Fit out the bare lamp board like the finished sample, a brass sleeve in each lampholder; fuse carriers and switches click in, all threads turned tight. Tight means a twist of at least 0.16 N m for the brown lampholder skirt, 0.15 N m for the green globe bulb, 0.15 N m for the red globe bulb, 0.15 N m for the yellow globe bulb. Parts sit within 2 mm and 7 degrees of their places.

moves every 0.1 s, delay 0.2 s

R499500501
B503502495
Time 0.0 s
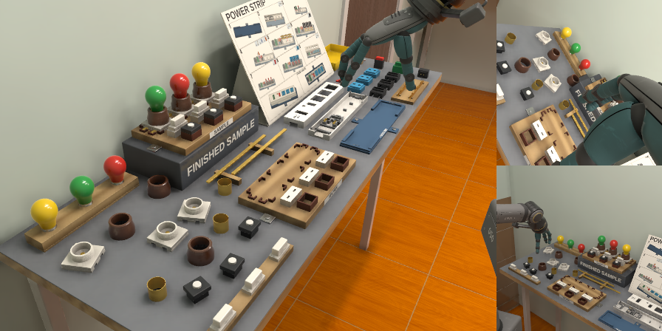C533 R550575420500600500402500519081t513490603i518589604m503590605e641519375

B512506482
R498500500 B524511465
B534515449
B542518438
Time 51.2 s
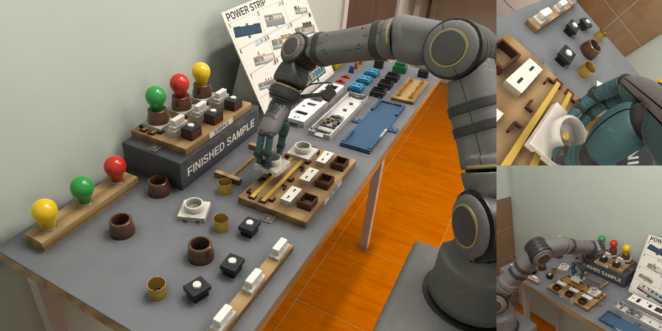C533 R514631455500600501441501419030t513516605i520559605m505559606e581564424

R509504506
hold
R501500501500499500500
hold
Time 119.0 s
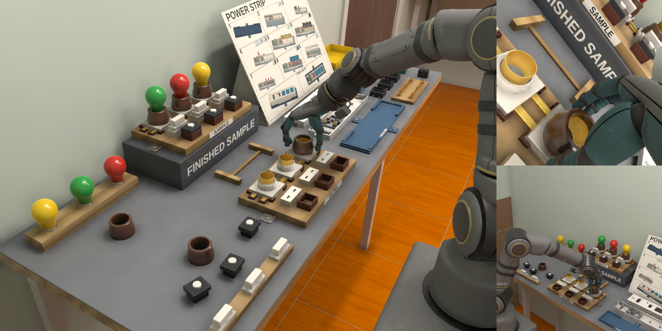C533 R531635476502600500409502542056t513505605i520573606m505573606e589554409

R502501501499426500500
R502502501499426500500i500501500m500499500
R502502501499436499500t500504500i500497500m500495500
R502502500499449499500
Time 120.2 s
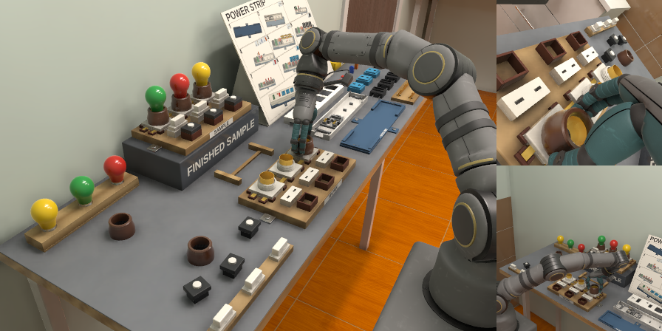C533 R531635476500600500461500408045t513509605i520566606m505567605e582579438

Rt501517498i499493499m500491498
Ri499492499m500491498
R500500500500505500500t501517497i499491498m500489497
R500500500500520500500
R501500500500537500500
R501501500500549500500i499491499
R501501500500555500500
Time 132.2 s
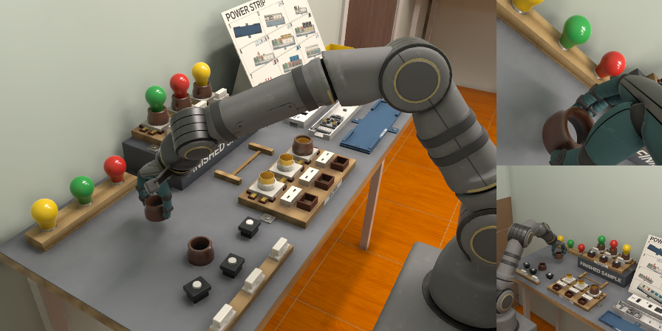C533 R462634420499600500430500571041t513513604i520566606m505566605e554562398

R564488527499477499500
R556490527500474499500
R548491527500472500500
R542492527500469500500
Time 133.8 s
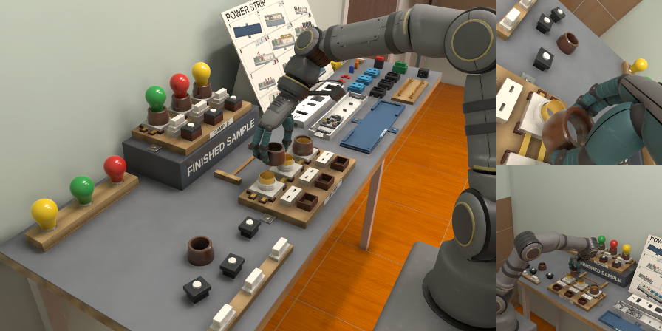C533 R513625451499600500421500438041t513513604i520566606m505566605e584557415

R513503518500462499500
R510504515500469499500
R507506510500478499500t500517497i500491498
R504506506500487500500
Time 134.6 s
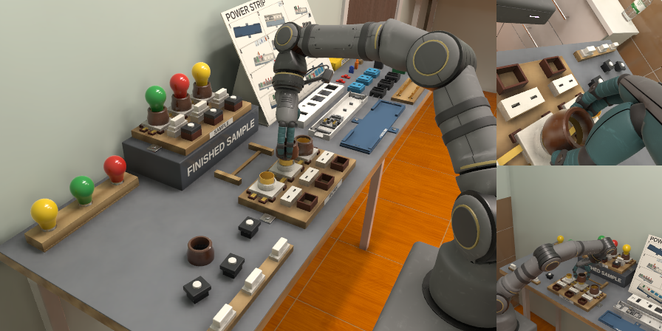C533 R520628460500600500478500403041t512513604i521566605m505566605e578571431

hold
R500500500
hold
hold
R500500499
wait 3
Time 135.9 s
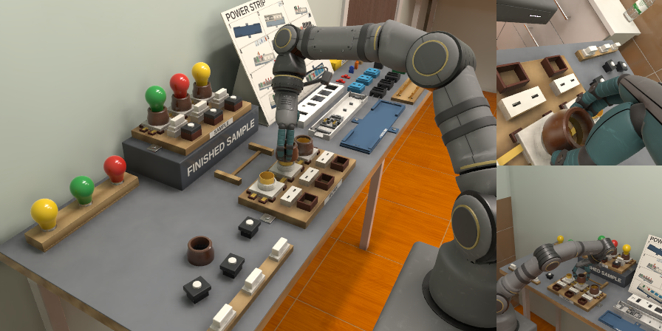C533 R520629460499600500478500402041t512513604i521566605m506566605e577571431

R500508500
R500507500
R500507500
R500507500500500499500
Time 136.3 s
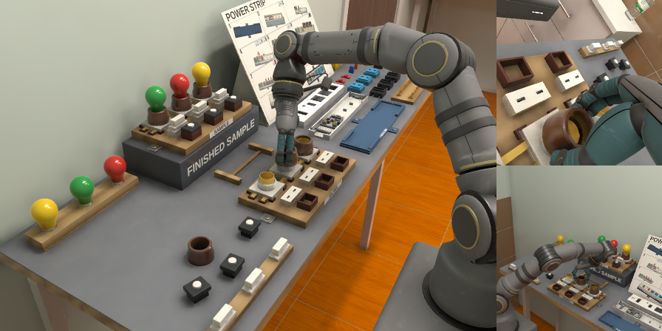C533 R520632460499600500478500402041t512513604i521566605m506566605e578572432

R500506500
hold
hold
R500501500
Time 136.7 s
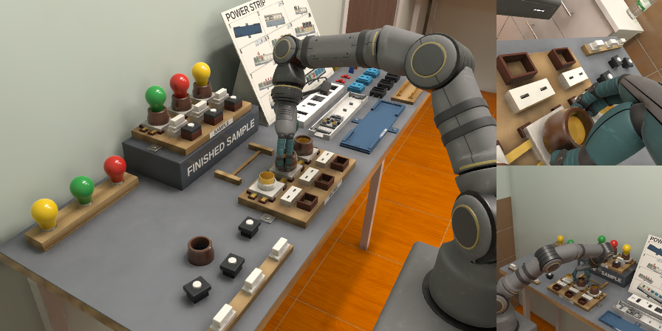C533 R520634460500600500478500402041t512513604i521566605m506566605e577573432

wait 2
R500501500500519500500
R500502500500538500500
R500502500500554500500
R500502500500560500500
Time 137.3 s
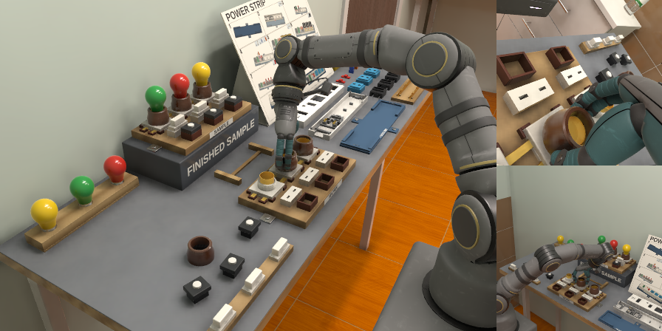C533 R520634460500600500470500405041t512513604i521566605m506566605e578572432

R500502500500562500500
R500502500499563500500t503518497i498492499
R500502500499563500500
R500502500499563500500
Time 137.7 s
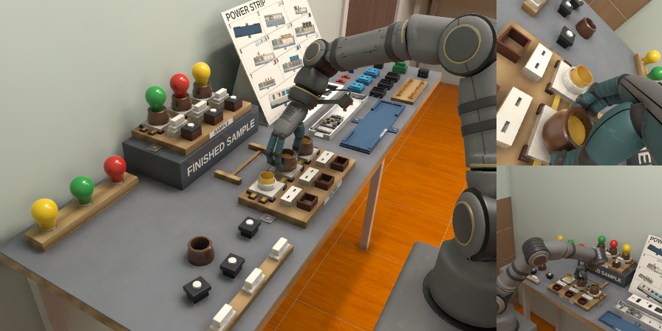C533 R520634459500600500419500441041t512512604i521565605m506565605e586562423

R500502500500562500500
R501502500500560500500m499493499
R500502500500554500500
R500502500500548500500
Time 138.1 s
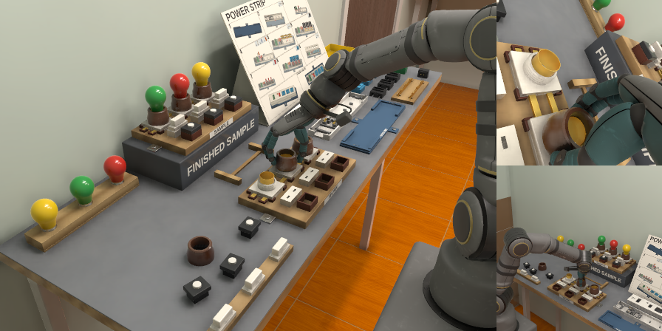C533 R520634459500600500400500505041t513512604i520565605m505565605e587553407

R500502500500542500500
R500502499500539500500
R500502499500537500500
R500502499500536500500
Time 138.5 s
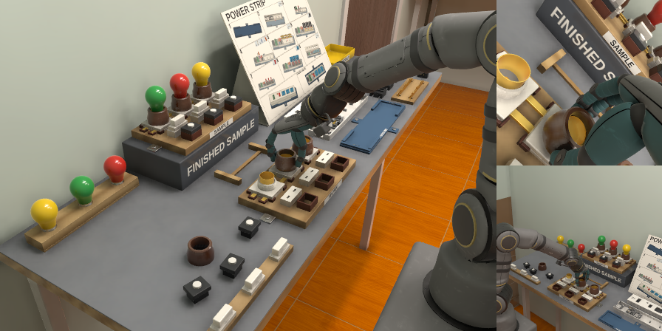C533 R520635459501600499416501555041t513512604i520566605m504566605e586550395

R499502499501535500500
R499502500501536500500
R499502500501539500500
R499502500501543500500
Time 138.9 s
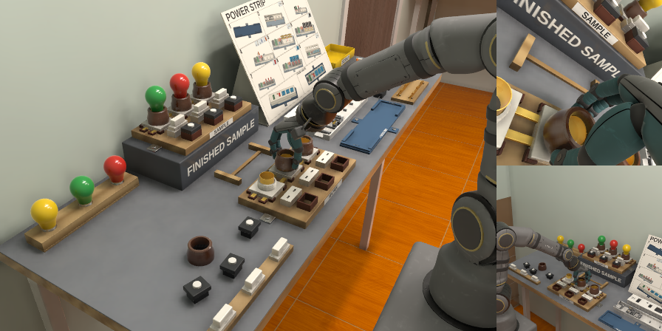C533 R520635459501600499440501580041t513513604i520566605m504566605e585549391

R499502501501550500500
R499502501501555500500
R499502501501560500500t501516497
R499502501501561500500e471517537
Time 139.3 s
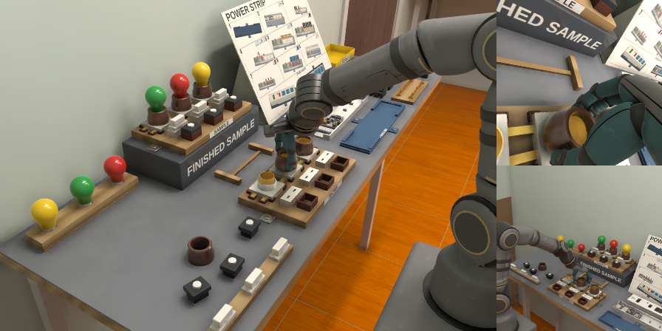C533 R520635459500600499488501599041t513513604i520566605m504566605e583550393

R499502501501562499500
R500502500500562499500
R500502500500563499500
R500502500500562499500
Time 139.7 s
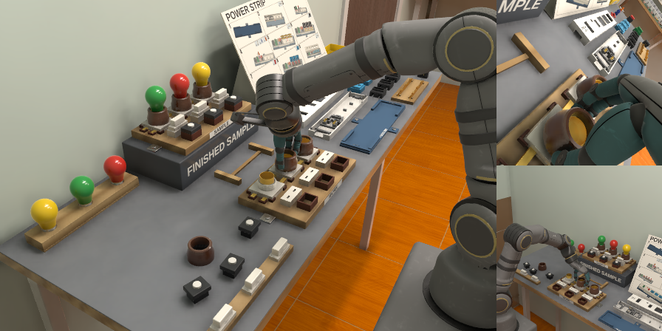C533 R520635459499600500552501585041t511513604i520566605m504566605e575554403

R500502500500556499500
R500502500500547499500t502514498i499493500m501494499
R500502500500535499500t501505500i500497500m500498500
R500502500500523500500t500499500i500501500m500501500
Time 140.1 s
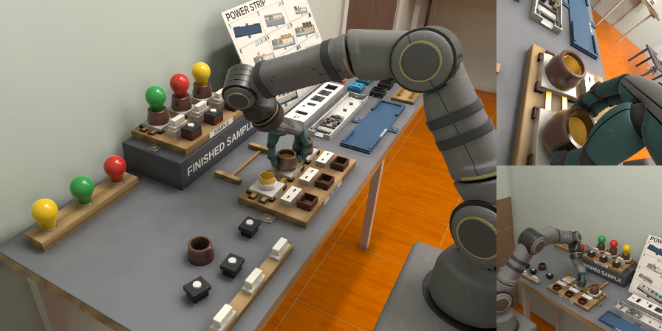C533 R520635459500600500593500536041t512513604i520566605m505566605e564563413

R500502500500513500500t500499500
Rt500499500i500502500m500502500
Rt500498500i500502500m500502500
Rt500495500i500505500m500505500
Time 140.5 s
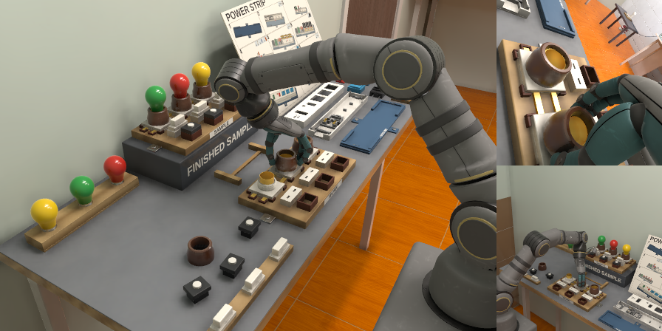C533 R520635459500600500599500511044t511511604i520568605m505568605e560567416

Rt501495500i500505500
Ri500503500
hold
R500499500500495500500
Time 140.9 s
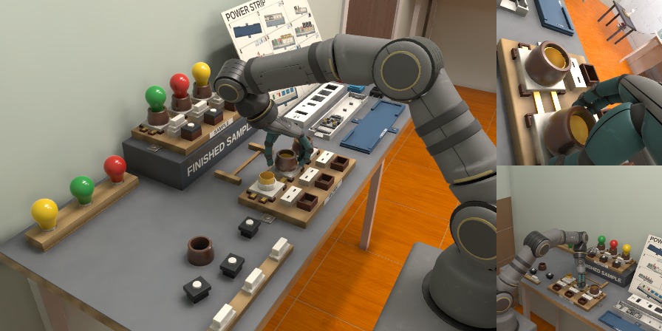C533 R520635459500600500600500510053t512506604i520572605m505572605e560568417

R500499500499487500500e506495498
R500499500499471500500
R500499501500453500500
R500498501500439501500m501501500
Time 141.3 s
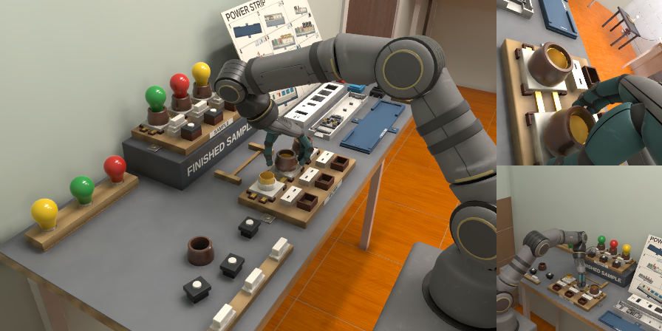C533 R520635459500600500598500517055t512505604i520573605m505573605e560567416

R500498500500430500500
R500498500500427500500
R501498500500426500500
R501498499500426500500
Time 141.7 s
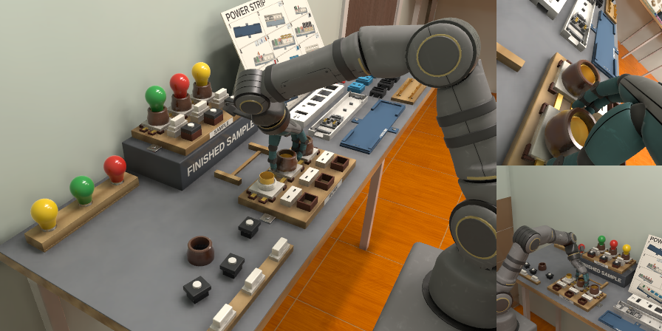C533 R520635460499600499575501566055t512505604i520573605m506573605e568559409

R501499499500427500500
R500499499500434501500
R500498500501446501500
R500498502501456502500
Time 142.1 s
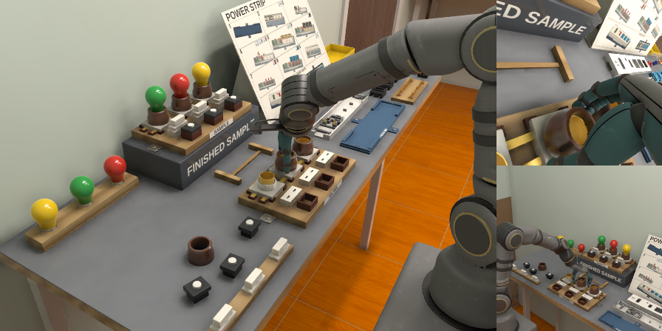C533 R520635459501600499502501600055t512505604i520573605m506573605e580551396

R500498502501462501500
R500499503500465501500
R500499502501465501500
R499499502500465501500
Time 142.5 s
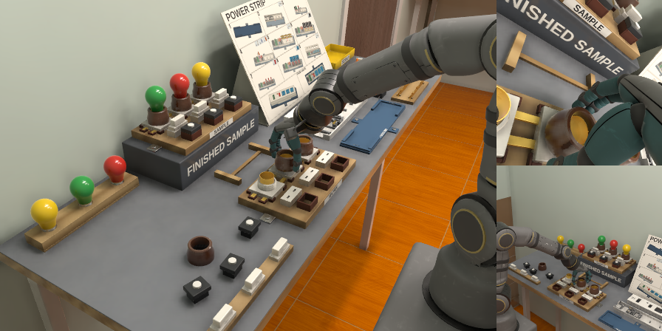C533 R520635459501600499449501586055t512505604i520573605m506573605e585550390

R499499502501465501500
R498499501500461501500
R498499501500450501500e505506532
R498499500500438501500
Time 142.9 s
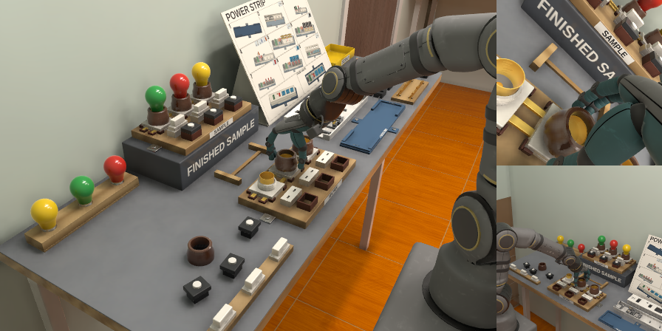C533 R520634459501600499418501557055t512505604i520573605m506573605e586550392

R499499501500430501500
R500499500500427502500
R501500501500426501500
R502501501499426501500
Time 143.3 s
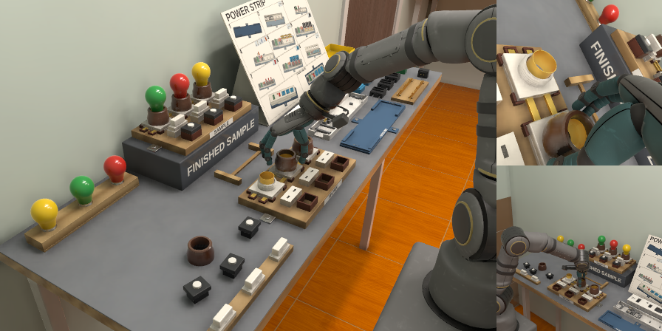C533 R520634459501600500400501495055t512505604i520573605m506573605e587552404

R502501501499426500500
R502502501500430499500t500505500i500495500m500496500
R501502501500442499500t500506500i500494500m500495500
R501501500500457499500t500506500m500495500
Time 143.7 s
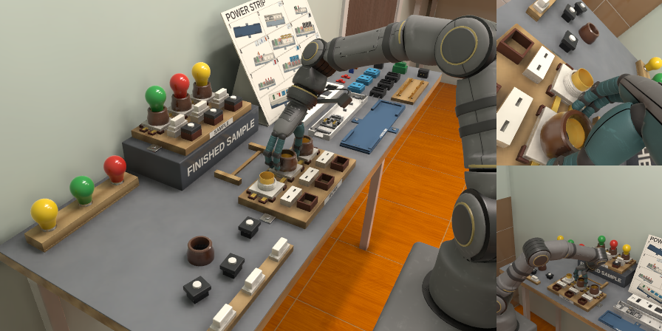C533 R520634459499600500435499424055t512505604i520573605m506573605e585563423

R500501500500475499500t500505500i500495500m500495500
R500500500t500499500i500495500m500495500
Rt500499500i499500500m500495500
Rt500505500i499499500m500499500
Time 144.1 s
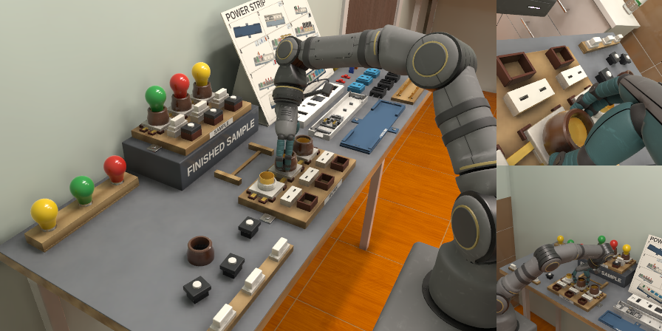C533 R520634459500600500476499403044t513510604i520566605m506567605e578572431

Rt500513499i499496500m500497499
Rt501519497i500492499m499494498
hold
Rt501518497i499490498m500491498
hold
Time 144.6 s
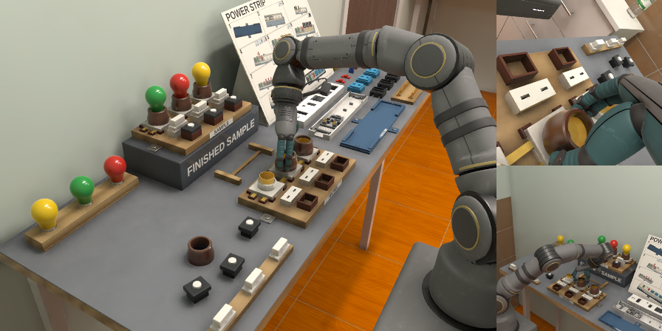C533 R520634459500600500478500402041t513512604i520565605m505566605e577572432

Rm500492498
R500500500500513500500i499491499
R499501500500532500500
R499501500500549500500
R499501500500557500500
R500501500500561500500
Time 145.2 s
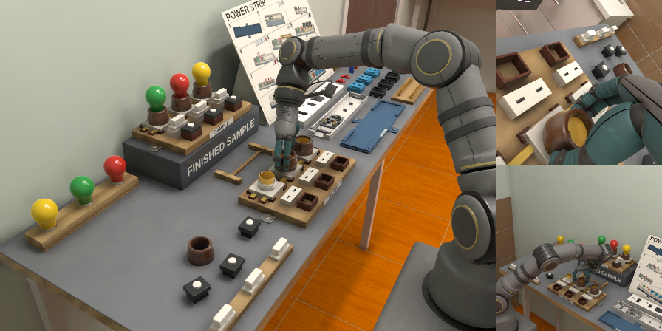C533 R520635459500600500460500408041t513512604i520565605m505565605e579571430

R500502501500561500500
R500502501500562500500
R500501501500562500500
R500501501500561500500
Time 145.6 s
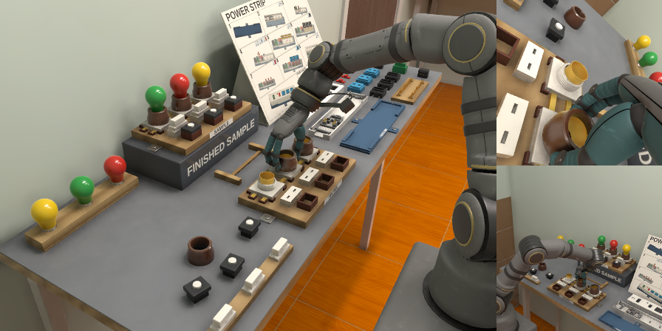C533 R520635459500600500412500452041t512511604i520565605m505565605e586560420

R500501501500560500500
R500501501500555500500
R500501501501549500500
R500502500501542500500
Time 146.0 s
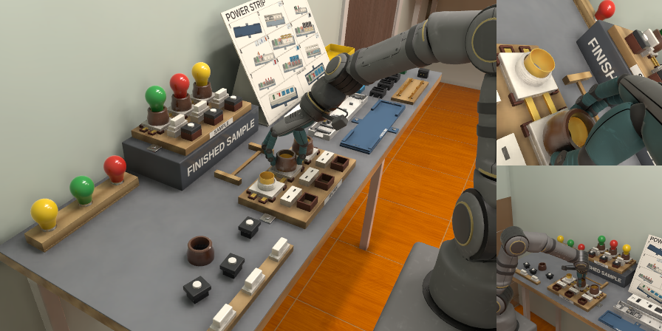C533 R520635459500600499402501518041t512512604i520565605m505565605e587552404

R500502500501538500500
R500502500500536500500
R500501500500535500500
R499502500500534500500
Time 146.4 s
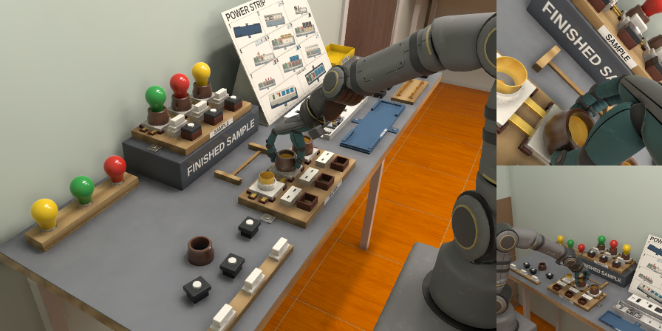C533 R520635459500600500421500562041t512512604i520565605m505566605e586550394

R499502500500535499500
R500502500500537499500
R500501501501541499500
R500501501501547499500t504516498
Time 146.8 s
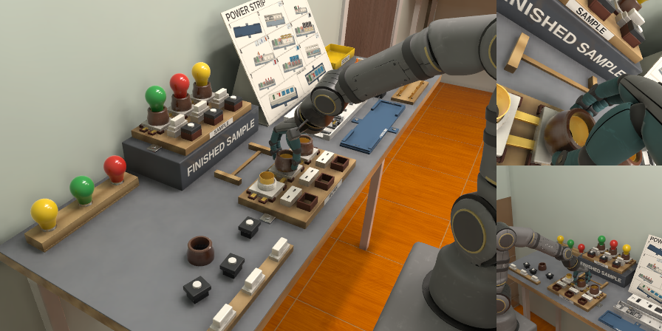C533 R520635459499600498450501587041t511513604i520565605m505566605e585550391

R500501501501553499500
R500501501501558498500
R500501501501561498500
R500502501501562498500e466519538
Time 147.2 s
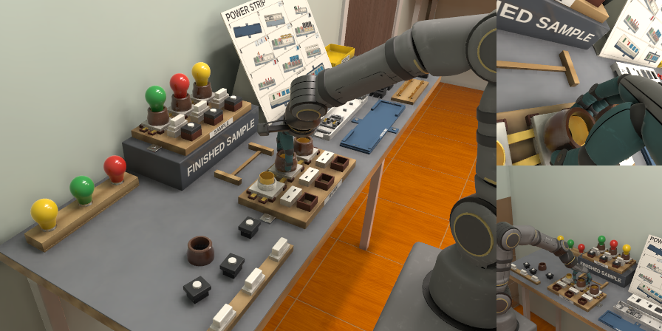C533 R520635459499600499500501600041t512513604i520566605m505566605e582550394

R500502501501562498500
R500502501500562498500
R500502500500562498500
R500502500499557499500
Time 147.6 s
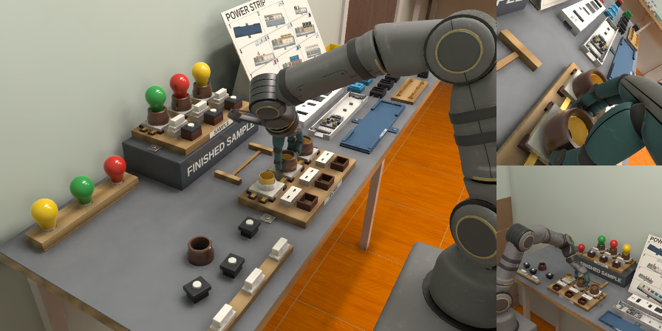C533 R520635459499600500563501578041t513512605i520565605m505566605e572555404

R500502500500550499500
R500501500499538499500t501508499i499495499m500496499
R500501500499526498500t500499500i500501500m500501500
R499501500499515499500
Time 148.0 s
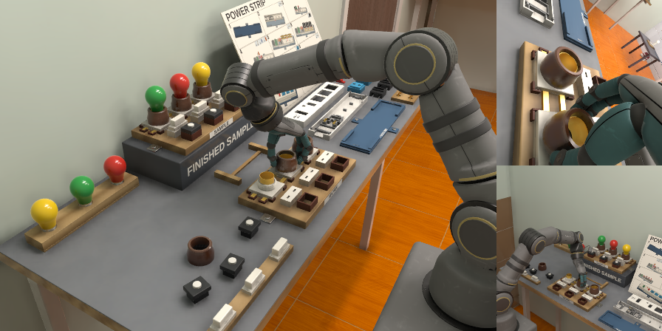C533 R520635459499600500594501533041t513512605i520565605m505566605e562563413

Rt500499500i500502500m500502500
Rt500498500i500502500m500502500
Rt500497500i500503500m500503500
Rt500495500i500505500m500505500
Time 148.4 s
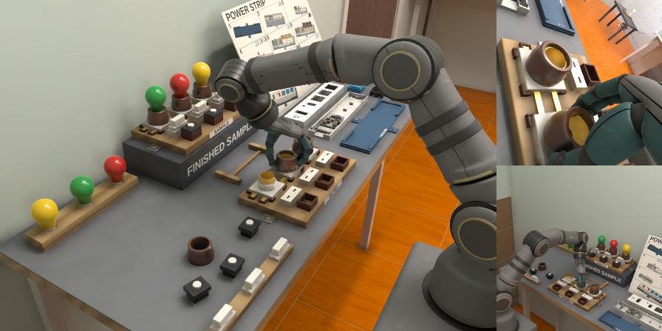C533 R520635459500600500599500510045t513510605i520567605m505568605e559567416

hold
hold
R501500501500492500500t500499500
R501499501500482500500
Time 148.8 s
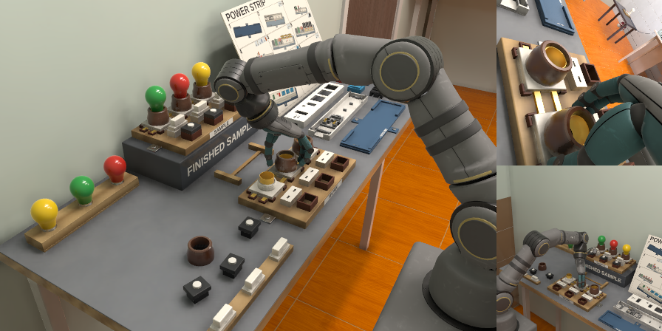C533 R520636459500600500600500510054t512506605i520572605m505573605e559567416

R500499501500463500500e517482487
R500498500500446500500
R500498500500434500500
R500498499501429500500
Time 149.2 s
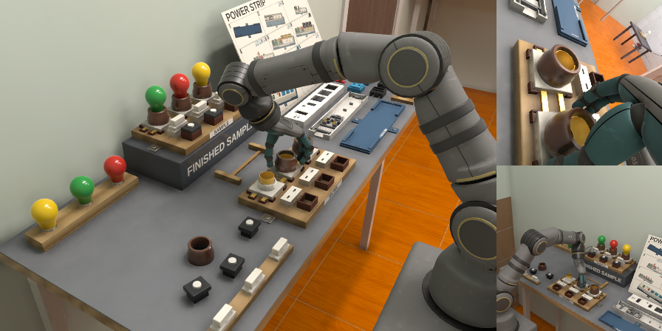C533 R520636460500600499594500533055t512505605i520573605m505573605e561565414

R500498499501427500500
R500498500500427500500
R500499499500426500500
R500499499500428500500
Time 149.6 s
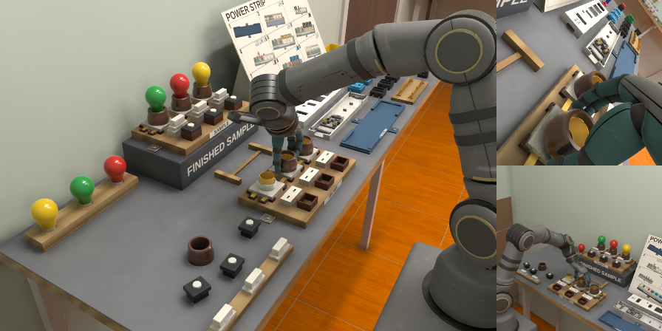C533 R520635460500600500544500590055t512505605i520573605m505573605e572555404

R500499499500438501500
R500498501500450501500
R500498502501459501500
R499499502501464501500
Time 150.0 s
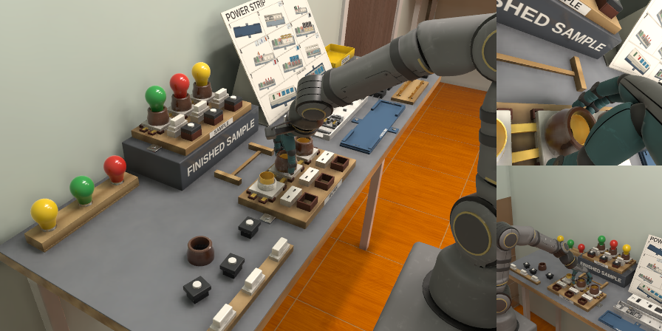C533 R520635459501600499470502595055t512505605i520573605m505573605e583550393

R500499502501465501500
R500499502500465501500
R500499502500465501500
R498499502500464501500
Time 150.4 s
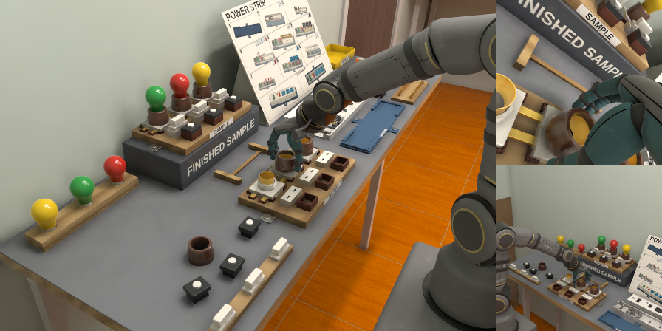C533 R520635459501600499435501576055t512505605i520573605m505573605e585549391

R498499501500457501500
R498499501500445501500e505508537
R499499501500435501500
R499499501500428502500
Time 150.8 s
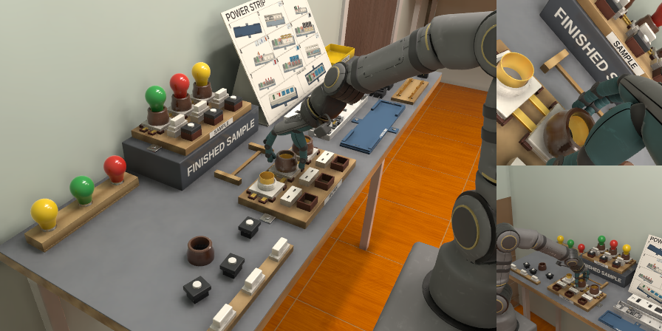C533 R520635459501600499409502542055t512505605i520573605m505573605e586550395

R500499500500426502500
R501500500500426501500
R502501500500426500500
R502502501500426500500i500499500
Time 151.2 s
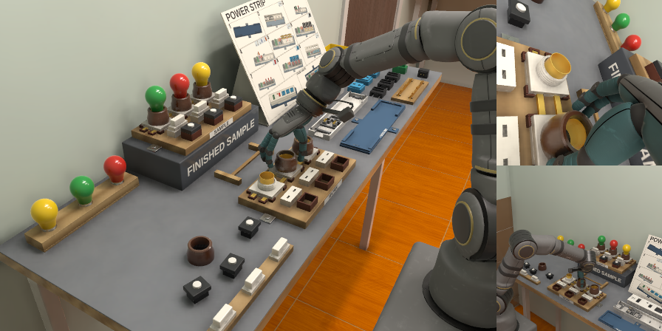C533 R519635459500600500406500467055t512505605i520573605m505573605e587555411

R502502501499434499500t500505500i500495500m500495500
R501502501499447499500
R501501501500465499500t500505500i500495500m500495500
R500500500500481499500t500504500i500495500m500495500
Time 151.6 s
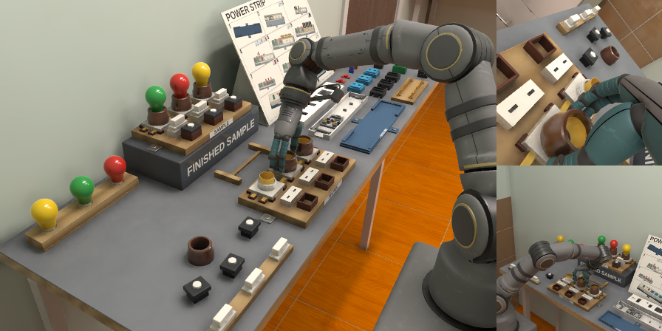C533 R520635459499600500456499410051t512507605i520570605m505571605e582567428

R500500500t500504500i500495500m500495500
Rt500499500i500499500m500495500
Rt500505500i500499500m500499500
Rt501512499i499496499m500497499
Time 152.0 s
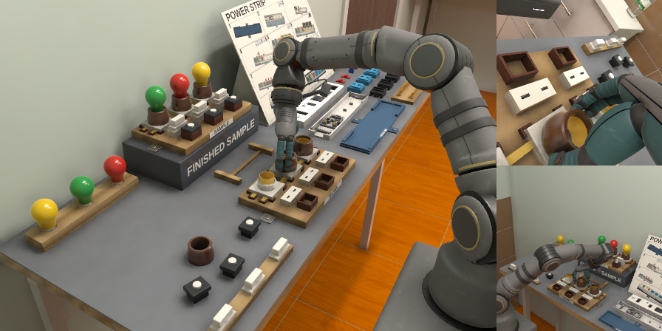C533 R520635459500600499478499402044t513510605i520566605m505566605e577572432

Rt501518497i499492499m500494498
hold
Rt501517497i499490499m500491498
hold
R500500500500504500500
R500500500500519500500
R500501500500536500500
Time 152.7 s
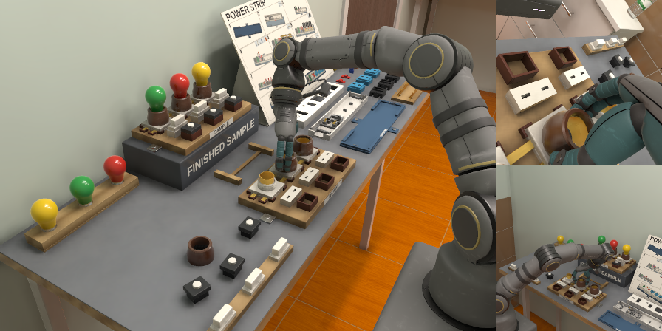C533 R520635459500600500478500402041t513512604i520565605m505565605e577573432

R500501501500549500500
R500501501500554500500
R500501501500556500500
R500501501500557500500
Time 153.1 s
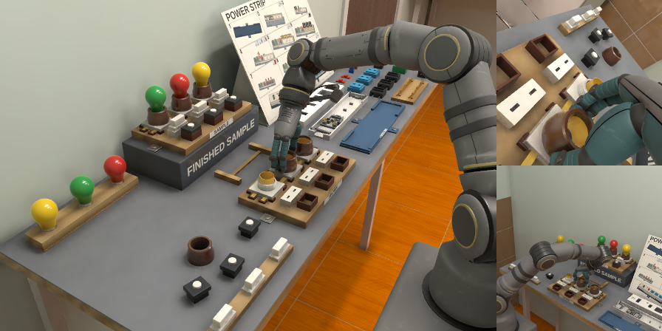C533 R520635459500600500450500413041t512511604i520565605m505565605e581568428

R500501501500557500500
R500501501500557500500
R500501501500557500500
R500501501501556500500
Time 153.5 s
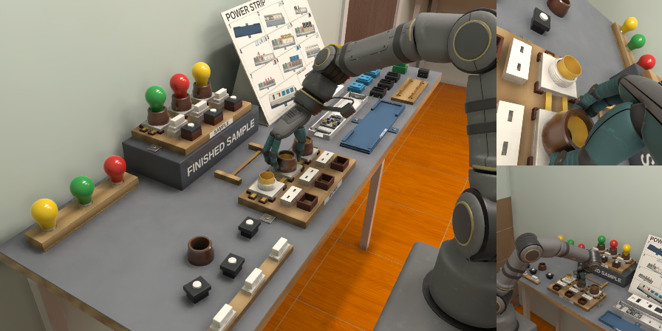C533 R520635459500600499406500466041t512511604i520565605m506565605e586558416

R500501500501553500500
R500501500501548499500
R500501500500543499500
R500501500500539500500
